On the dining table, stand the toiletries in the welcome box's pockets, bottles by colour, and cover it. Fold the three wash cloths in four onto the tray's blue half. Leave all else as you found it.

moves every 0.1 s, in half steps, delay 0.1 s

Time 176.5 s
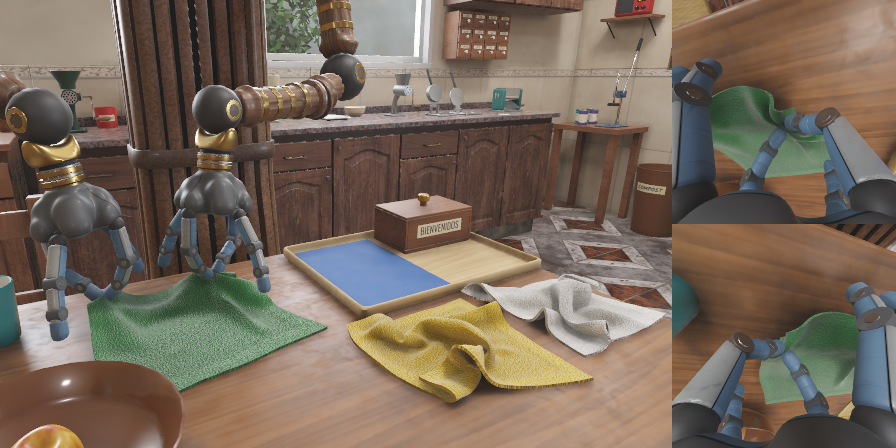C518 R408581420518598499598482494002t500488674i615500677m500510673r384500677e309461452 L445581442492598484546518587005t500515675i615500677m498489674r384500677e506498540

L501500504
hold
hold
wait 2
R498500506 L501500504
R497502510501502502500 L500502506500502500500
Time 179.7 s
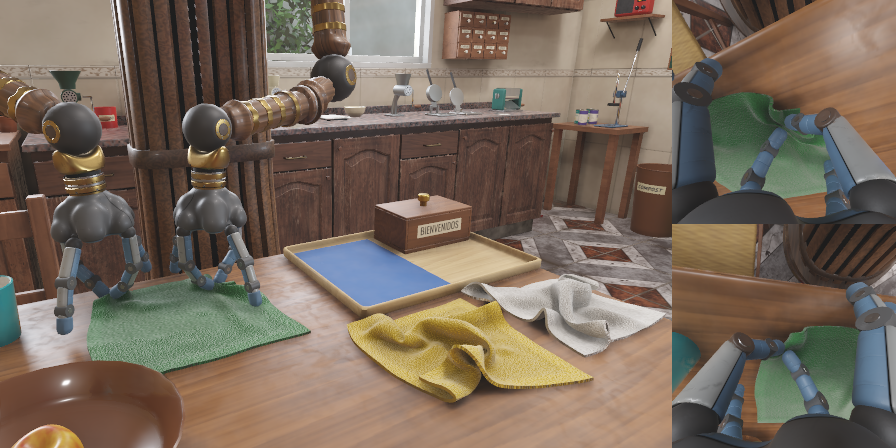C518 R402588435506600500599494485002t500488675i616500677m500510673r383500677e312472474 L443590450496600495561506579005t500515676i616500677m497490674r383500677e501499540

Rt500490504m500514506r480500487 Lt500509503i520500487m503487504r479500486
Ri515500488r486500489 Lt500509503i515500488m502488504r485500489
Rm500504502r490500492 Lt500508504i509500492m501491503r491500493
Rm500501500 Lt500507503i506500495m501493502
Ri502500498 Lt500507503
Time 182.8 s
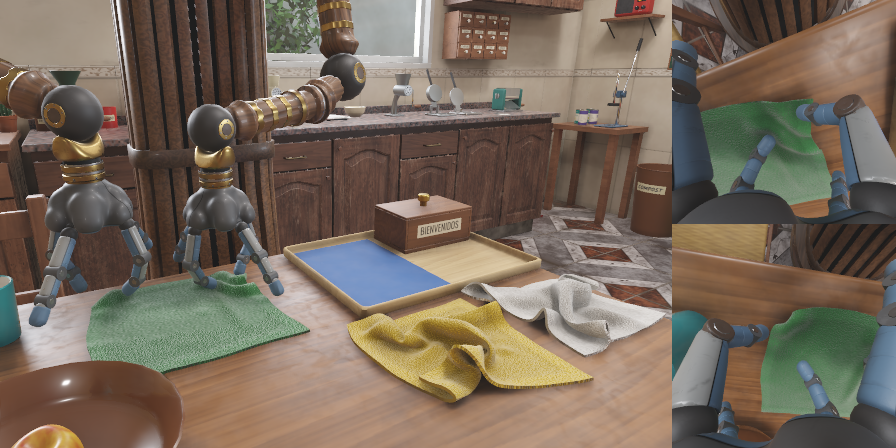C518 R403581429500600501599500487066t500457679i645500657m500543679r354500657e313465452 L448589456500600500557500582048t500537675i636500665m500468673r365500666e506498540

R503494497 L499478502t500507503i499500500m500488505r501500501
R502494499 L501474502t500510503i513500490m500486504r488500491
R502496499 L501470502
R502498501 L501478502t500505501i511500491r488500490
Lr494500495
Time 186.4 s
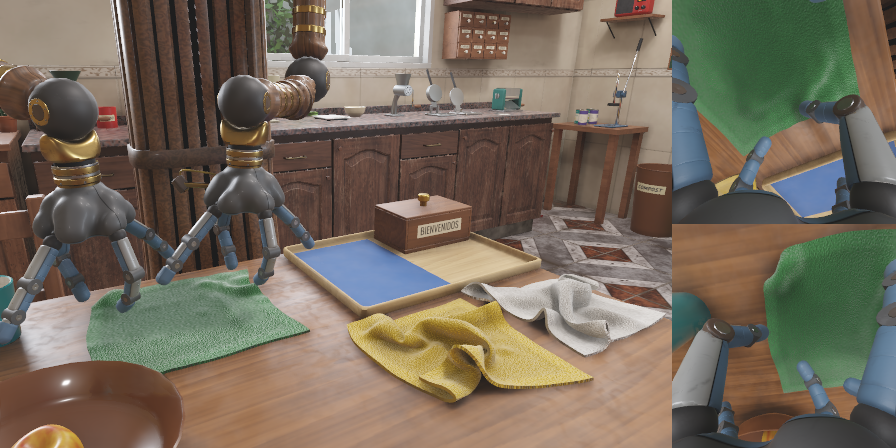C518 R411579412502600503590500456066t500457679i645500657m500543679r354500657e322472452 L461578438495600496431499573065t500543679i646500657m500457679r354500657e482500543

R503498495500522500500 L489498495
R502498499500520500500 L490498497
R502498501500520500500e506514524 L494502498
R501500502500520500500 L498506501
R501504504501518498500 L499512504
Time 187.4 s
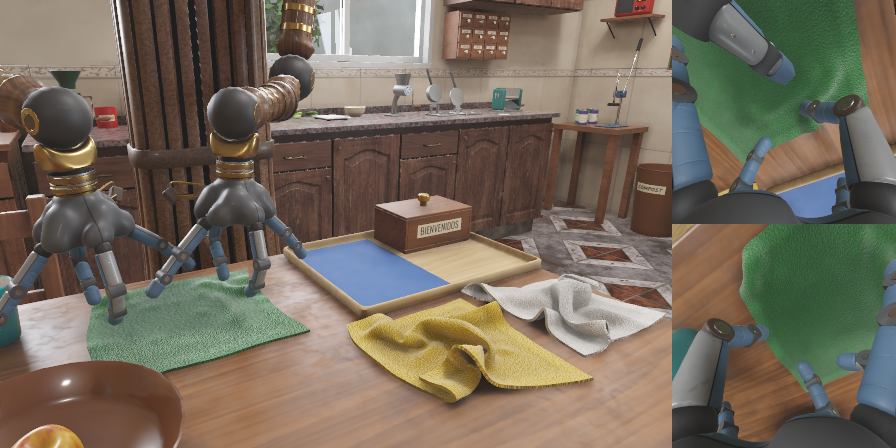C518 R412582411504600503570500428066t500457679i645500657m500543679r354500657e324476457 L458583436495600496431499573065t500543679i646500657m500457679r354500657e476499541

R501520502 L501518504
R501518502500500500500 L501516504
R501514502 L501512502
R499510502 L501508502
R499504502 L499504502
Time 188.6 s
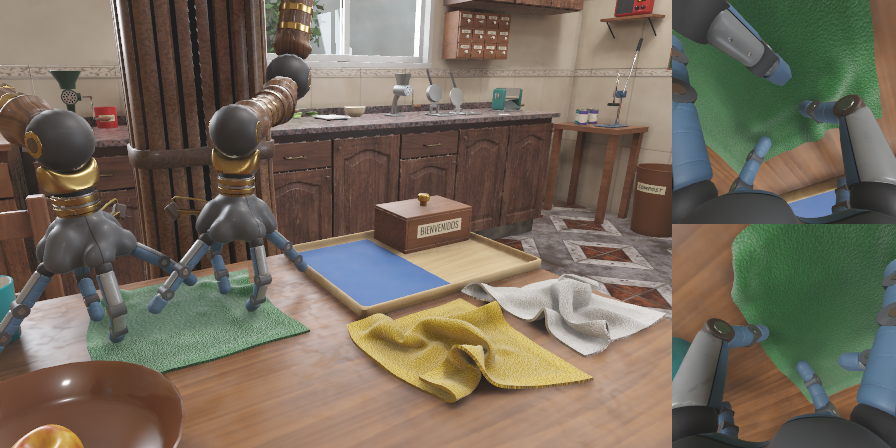C518 R412589411504600504569500427066t500457679i645500657m500543679r354500657e326477457 L458589436495600496431500573065t500543679i646500657m500457679r354500657e474499541

R499500502 L499504504
R499500502 L499504504
hold
R501500502 L501502502
Rt500502500 L501504502t500499500m500501500
R499500502t500502499m500498499 Lt500497499i499500501m500504499r501500501
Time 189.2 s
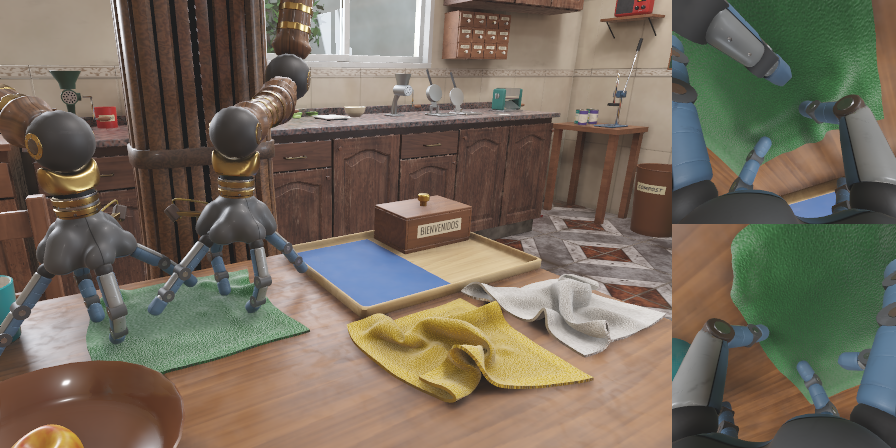C518 R412589411504600504569500427066t500457679i645500657m500543679r354500657e327477457 L458590436495600496431500573065t500543679i646500657m500458679r354500657e473499541

R499500502t500505498i498500502m500493498r503500502 Lt500494498i495500504m500508498r503500503
Rt500507498i494500505m500489497r508500506 Lt500492497i493500506m500511496r507500505
R501500502t500506498i492500506r507500506 Li492500506m500509497r508500506
R501500502t500505499i492500506r508500506 Li492500506m500504499r508500506
R501500502t500495502i505500497m500507503r494500495 Lt500500501i492500506m500499501r507500505
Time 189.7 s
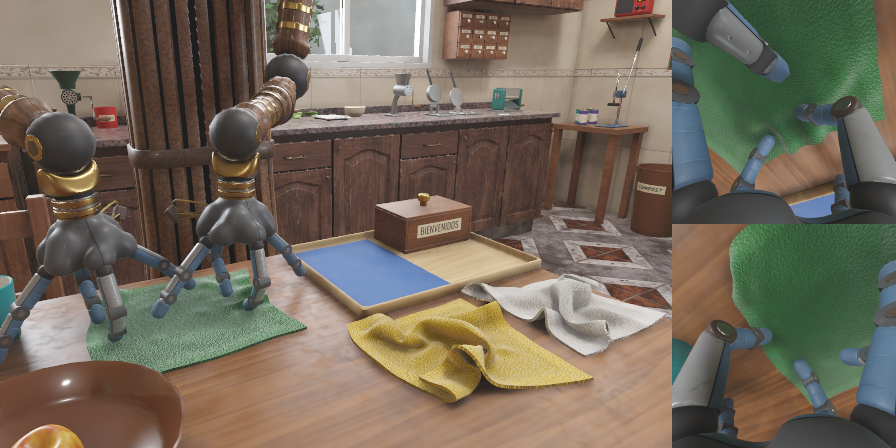C518 R412589411504600504569500427050t500464677i641500661m500534676r360500662e327477457 L458590436495600496431500573048t500535676i640500663m500467676r360500662e473499541

Ri505500496r493500494 L499502502t500502502i492500505m500497502r506500504
Ri507500495 L501498502i492500505r505500504
R499498502t500497501 Lt500501501i495500503m500498501
Rt500497501i505500496m500503501 Li499500501m500500501r502500502
Lt500499500r502500502
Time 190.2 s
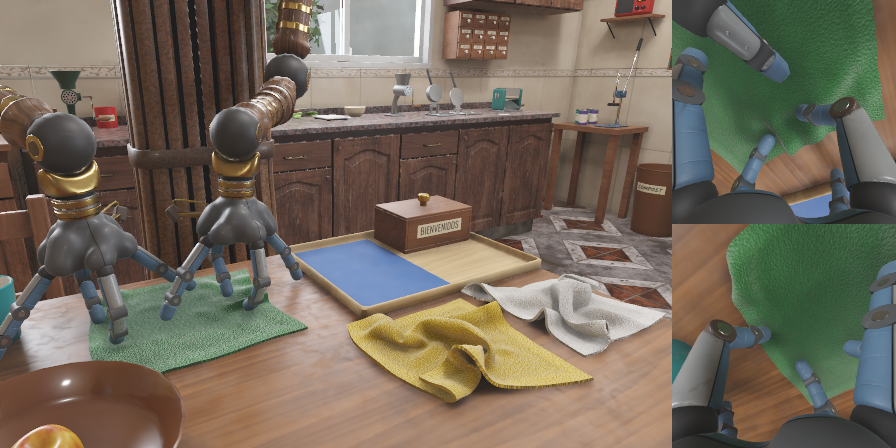C518 R412590411504600504569500427059t500461678i643500661m500539678r355500658e327477457 L458590436495600496431499573049t500535678i629500670m500466677r368500668e473499540

Ri502500498m499503501 Li501500499
Rt500504500m500497500 Lt500497500i502500498m500503499r499500500
Rt500510500m500490500 L499502502t500493498i500499500m500510496r502500501
R501500502t500512500m500488500 Lt500490496i495500503m500514494r504500502
Rt500512500m500488500 L501502502t500491497i493500504m500512495r505500503
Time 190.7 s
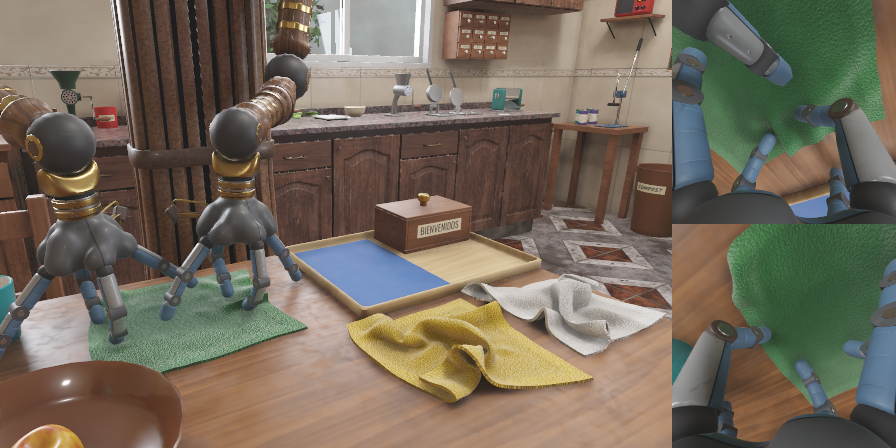C518 R412589411504600504569500427050t500466679i646500658m500535679r355500658e327477457 L458590436495600496431499573039t500530676i630500669m500472675r370500670e473499540

R501502502t500512500m500487500 L501502502t500494498i492500505m500508497r507500504
Rt500512500m500487500 L501502502t500496499i492500504r508500504
R499500502t500504498i499500501m500493497r501500501 L499502502i493500504m500504500
Rt500509496i494500505m500486493r507500506 L499502502t500497500r506500503
Rt500512494i493500506m500482490 L499502502i497500501m500503500r507500504
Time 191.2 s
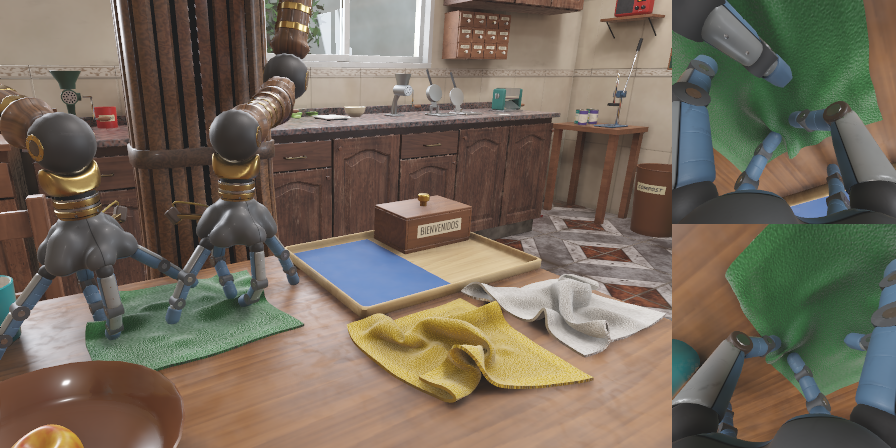C518 R412589411504600504569500427019t500481679i646500658m500519679r355500658e327477457 L458591436496600497431500573021t500522674i619500675m500482672r376500673e472498540

Rt500512495i492500506r508500506 Lt500497500m500504499r508500504
Rt500507497i492500506r508500506 Lt500497500i499500500m500504499r507500503
R501500502i492500506m500491495r508500506 L499504502t500497499m500504499r506500503
Ri492500505r508500505 Lt500497499m500503499r506500503
Ri492500505r508500505 L499502502t500497499m500503499
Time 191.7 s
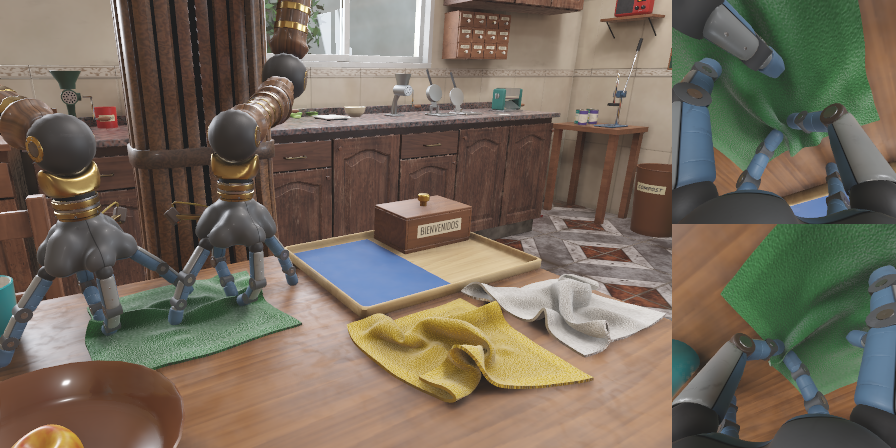C518 R412590411504600504569500427004t500487676i634500667m500510674r367500668e327478457 L458591436496600497431500573013t500519674i616500677m501486672r379500674e471498540

R501500502i492500505r508500505
Ri492500505r508500505 Lt500498500m499502500
Ri491500505r509500505 Lt500498500m499502500
Rr506500503 Lm499502500
R499500502i495500502r504500502 Lt500497499m500503499
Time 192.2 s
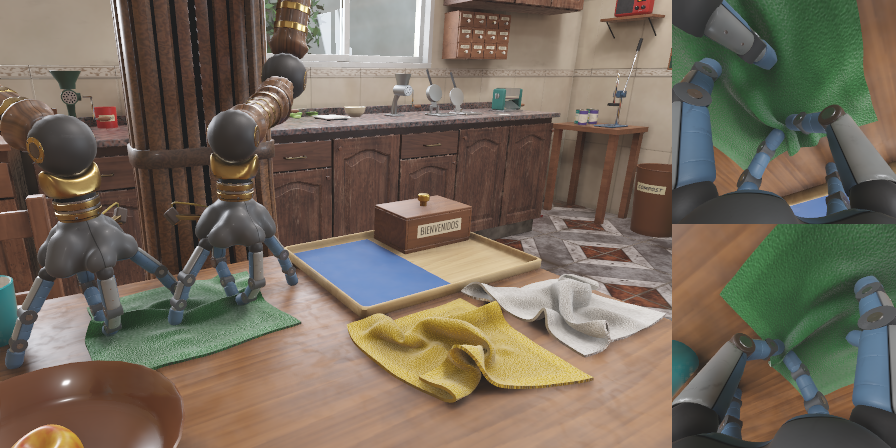C518 R412590411504600504569500427004t500487676i623500674m500510674r378500674e327478457 L458591436496600497431500573009t500516674i616500677m500488671r379500675e471498540

Ri496500502r504500502 L500504500m500503499
Ri496500501 Lm500503499
L499502502t500497499
R501502502
Lm500503499
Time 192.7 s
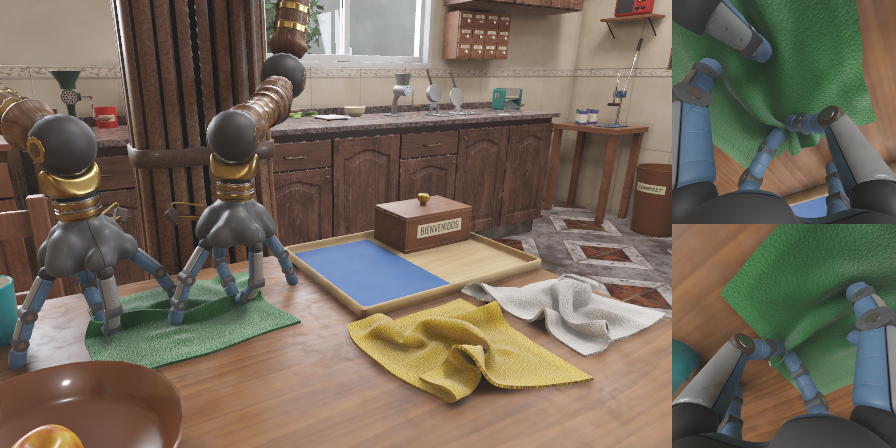C518 R412590411504600503569500427004t500487676i615500677m500510674r380500676e327478457 L458591436497600497431500573005t500515673i616500677m500490671r379500675e471498540

hold
R501500502 Lt500497499
hold
L499504502
Lm500503499
Lt500497499
hold
Lt500496499m500504499
L500502500m500504498
Lt500496498m500505498
Lt500495498
L501504502
hold
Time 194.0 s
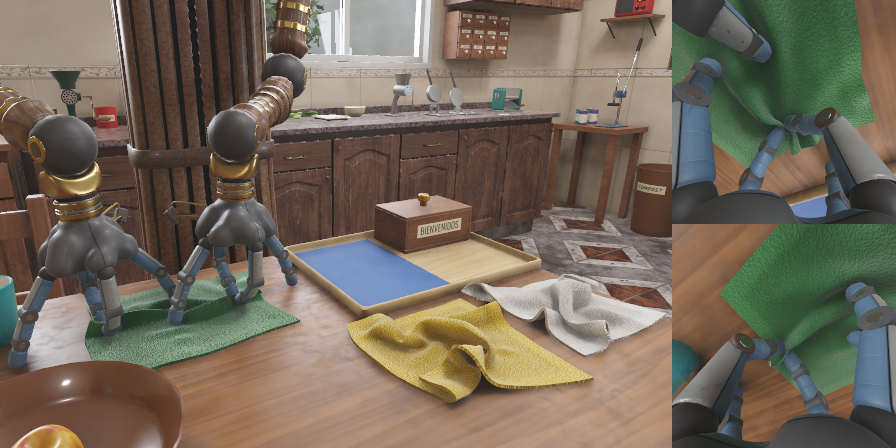C518 R412590411504600503569500427004t500487676i615500677m500510674r381500676e327478457 L458591436496600497431499573003t500514675i616500677m500491672r380500675e471498540

Lm500506497
Lt500495497
hold
R501496502 L499498502
R501490502 L499492502
R499482502 L501484502
R499474502r502500500 L501476502
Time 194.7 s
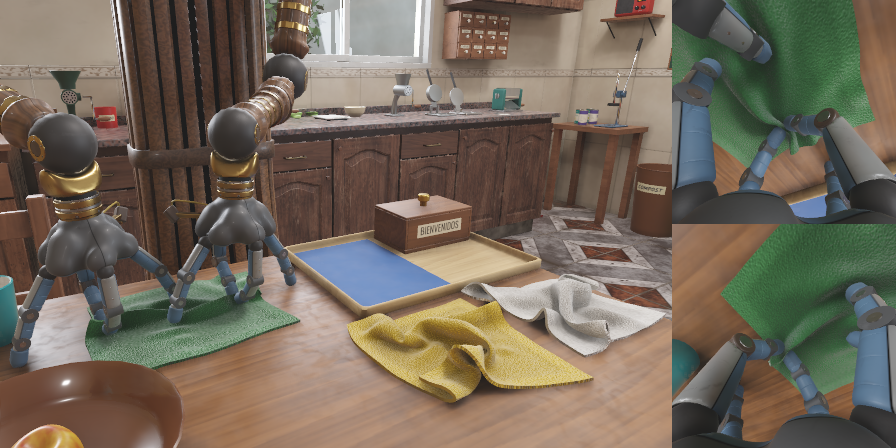C518 R412589411504600504569500427004t500487676i615500677m500510674r383500677e326477457 L458589436496600497431500573003t500513675i616500677m500491673r383500677e473499541

R501468502 L501470502
R501466502r501500500 L501466502
R501464502 L501464504
R502464501 L501466502
R502466501 L501466502
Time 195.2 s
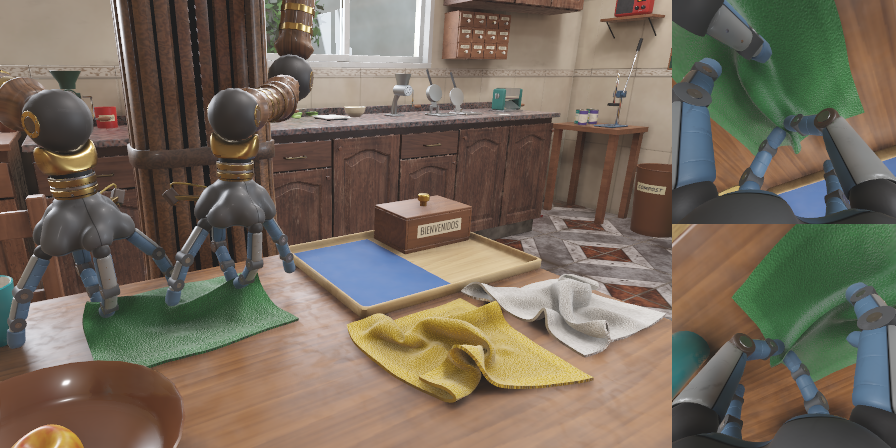C518 R412580411504600503569500427004t500487676i615500677m500510674r384500677e323474456 L458581436495600496431500573002t500513675i616500677m500491673r384500677e476499542

R502466499 L502466501
R503466497 L504466499e493498494
R505466495 L505466497e489498493
R506468491 L508468494
R509470490 L509470490
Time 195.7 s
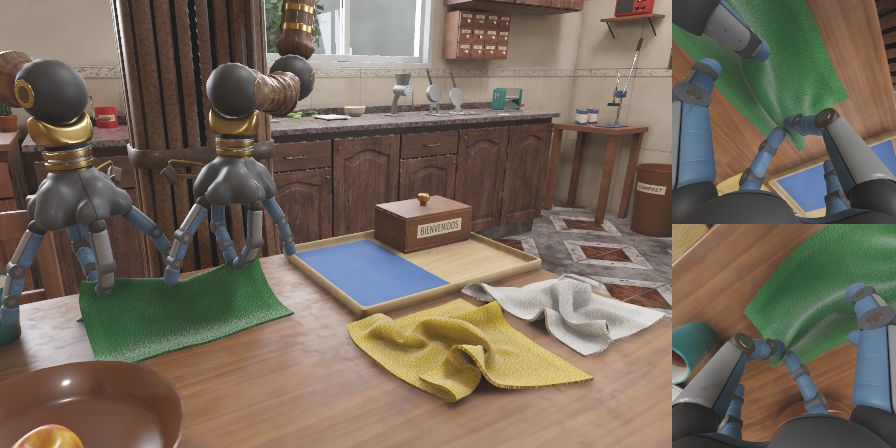C518 R412572410504600504569500427004t500487676i615500677m500510674r384500677e321473455 L459572435495600496431500573002t500513675i616500677m500491673r384500677e475499542

R509472488 L511472489
R512472485 L512472487
R515474483 L513474483
R515476481 L515476481
R516480479 L515478481
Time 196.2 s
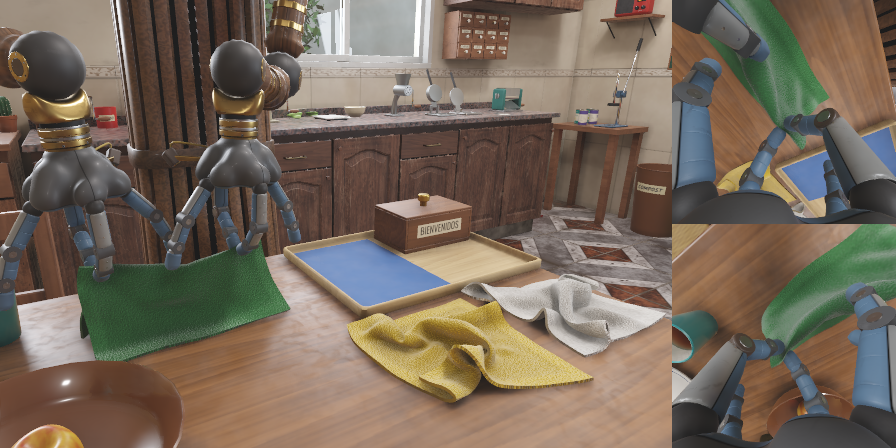C518 R416564404504600504569500427004t500487676i615500677m500510674r384500677e324472450 L462564430495600496431499573002t500513675i616500677m500491673r384500677e466497537

R514480479 L516480479
R516480479 L516480479
R516480477 L516480479e483490471
R516480477 L518480480
R516480479 L516480479
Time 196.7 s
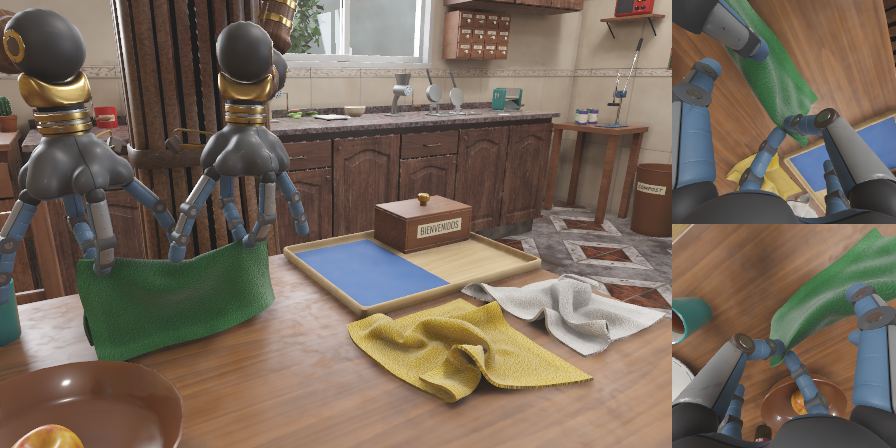C518 R419559398504600504569500427004t500487676i615500677m500510674r384500677e327472446 L466559424495600497431499573002t500513675i616500677m500491673r384500677e461495531

R516482479 L516482479
R514482479 L516482479
R513482483 L515484483
R511486489 L511486489e478486475
R508490492 L508490492e475486479
